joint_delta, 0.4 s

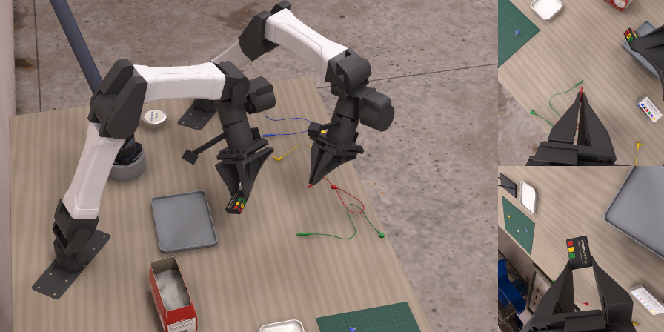R joints 56 26 82 72 121 -22, 337 -65 114, 43 -27 -86, -87 14 -48, 34. L joints 20 43 53 76 59 93, 469 21 135, -7 -52 -85, -95 29 -10, 5. Camera 908 -1196 1311, -33 67 -66, 90 44 0

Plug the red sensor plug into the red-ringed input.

R572560512533666331490 L514490485519491494495
